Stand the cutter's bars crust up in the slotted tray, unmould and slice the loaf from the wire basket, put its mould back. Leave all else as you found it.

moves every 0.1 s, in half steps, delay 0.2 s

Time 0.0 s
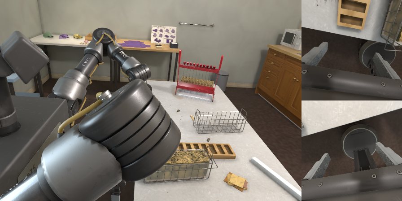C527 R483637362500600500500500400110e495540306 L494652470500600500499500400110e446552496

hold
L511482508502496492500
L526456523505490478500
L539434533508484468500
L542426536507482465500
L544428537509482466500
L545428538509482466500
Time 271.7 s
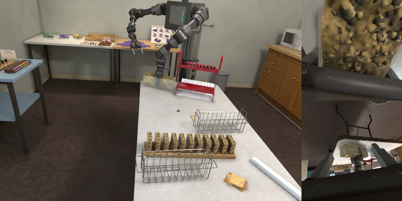C527 R473641803537574444583500555092e452549891 L529684710500600500470500405106e561568683

hold
hold
hold
L500500500500500500464
hold
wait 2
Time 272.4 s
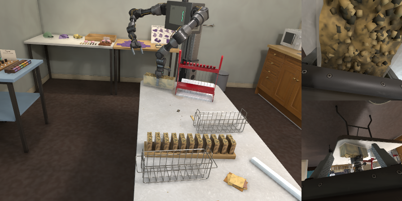C527 R473641803537574444583500555092e452549891 L529684710500600500470500405090e561568683

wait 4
L499480497
L500460500
L498442508504496500500
L497438523512492499500
L500434538520484497500
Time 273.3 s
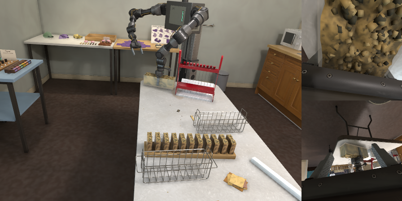C527 R473641802537574444583500555092e452549891 L529681710500600500470500404090e561566681

L501444548527480496500
L498454551529478497500
L497466548529478497500
L494466549530478498500
L490462549530478498500
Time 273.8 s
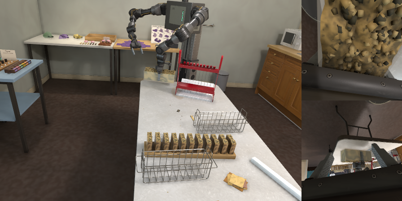C527 R473641803537574444583500555092e452549891 L529671720502598520487520403090e566563677

L487462550531478501500
L480460546529478504500
L477460542530478507500
L474458540530478507500
L473458538531476505500
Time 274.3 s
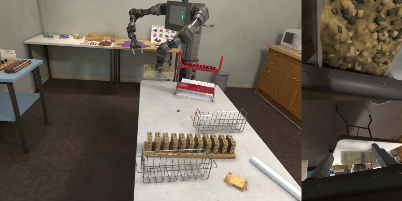C527 R473641803537574444583500555092e452549891 L526665732496589545506545411090e573567674

L471458537531476505500
L469456536530478507500
L467452532529478509500
L465450527530478512500
L463448519528478515500
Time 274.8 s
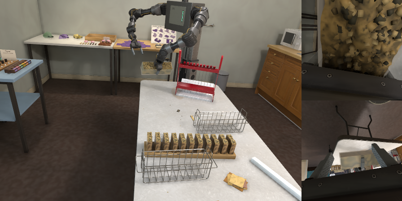C527 R473641803537574444583500555092e452549891 L518657742479572566522569431090e581572673

L461446513527478517500
L458442511527478517500
L461444509526478514500
L461444509526478514500
L466442509527478517500
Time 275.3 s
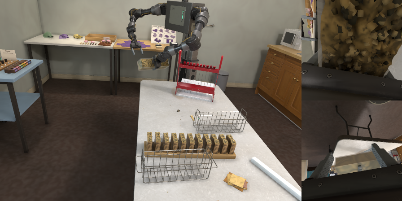C527 R473641803537574444583500555092e452549891 L508648746459553574524585453090e589579674

L470438509526480519500
L479434509528488520500e520520509
L484428509531496523500e511516508
L491426509530500525500e511516508
L495426509530500525500e514520512
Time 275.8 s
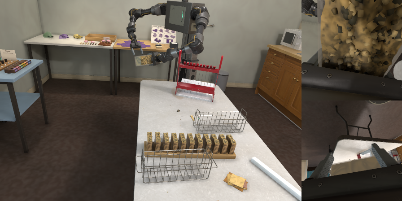C527 R473641803537574444583500555092e452549891 L500635748441527576517596479090e596585677

L498422508531500526500e513522514
L502424505531500526500
L504424502530500525500
L505426498530500525500
L508424493530500525500
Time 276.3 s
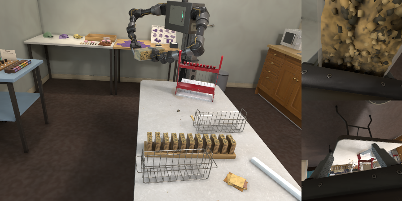C527 R473641803537574444583500555092e452550891 L499618749439492579496600506090e600591681

L511426492530500525500
L512424491530500525500
L514430491528500524500
L509450496518500517500
hold
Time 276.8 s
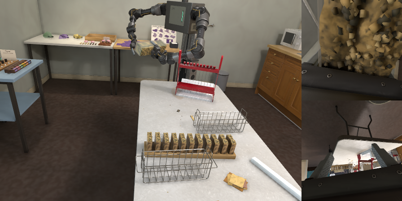C527 R473641803537574444583500555092e452550891 L501602746444460573476592532090e603598687

hold
L500490504
hold
hold
L496516512487500491500
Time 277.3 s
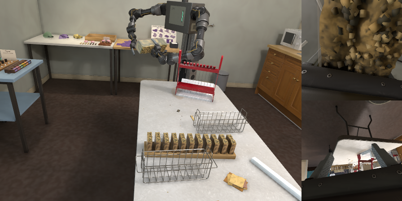C527 R473641803537574444583500555092e452550891 L502598745446453570471588537090e603599688

L491544518474500481500
L490560519466500475500
L491560518466500475500
L492558514466500475500
L497558510467500473500
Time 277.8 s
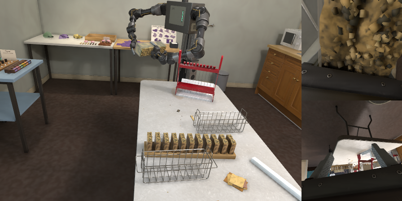C527 R473641803537574444583500555092e452550891 L500610748441476577485597519090e601594683

L500556504468500476500
L504560500466500475500
L507562495466500475500
L511560492467500473500e478470481
L518556492468504476500e477470483
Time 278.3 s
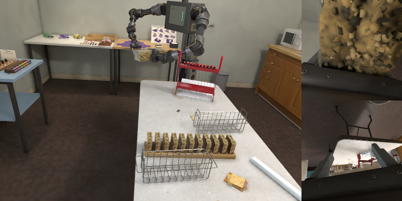C527 R473641803537574444583500555092e452550891 L499628749439513578507599490090e597587678

L523550492468506478500e477470483
L533546490469514481500e473470483
L539540491470520484500e467468485
L545538488469524486500e466466486
L547536489470524484500e465466488
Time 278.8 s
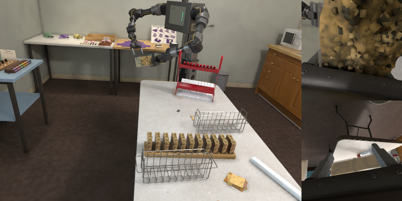C527 R473641803537574444583500555092e452550891 L505643746452544575522590462090e591580675

L548536487472524485500e464470492
L547532484472524485500e462472495
L547532480469524486500e461472497
L542526473469522490500e463470496
L539524469468524492500e464472499
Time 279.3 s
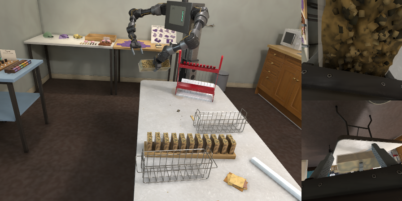C527 R473641803537574444583500555092e452549891 L516655743475568569522573435090e582573673

L536520463469524495500e464472499
L533518459468524496500e466474500
L533518456466522495500e468474501
L530514457469522495500e466476504
L526512452468524496500e461478509
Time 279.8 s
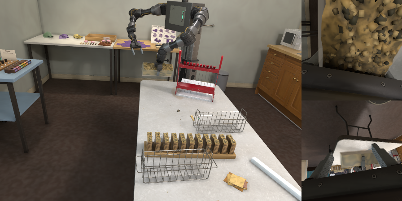C527 R473641802537574444583500555092e452550891 L525664734493586550508551414090e574567674

L520512450467524498500e466480509
L515510451468524501500e470484509
L510508448469522504500e473486508
L506508446468522505500e472486510
L503506445467524507500e474488511
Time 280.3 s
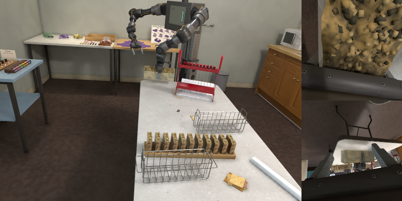C527 R473641802537574444583500555092e452550891 L529670722502597525488525404090e566564677

L501508448469522506500e475494514
L500514457475516505500e481504515
L501524473483510502500e486516517
L502524488e491520516
L500518496497502501500e493518512
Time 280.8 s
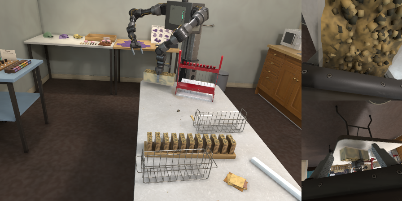C527 R473641802537574444583500555092e452549891 L529678710500600501471501404090e561565680

L503510499e495514509
L504504502e497510505
L503496504e496504503
Le496502503
L504492502
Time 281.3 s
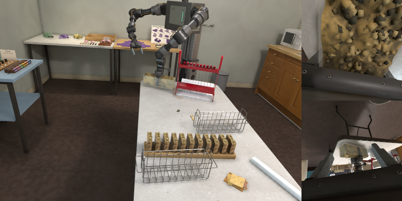C527 R473641803537574444583500555092e452549891 L528683710500600500470500405090e561568683

hold
hold
L502486501
hold
hold
hold
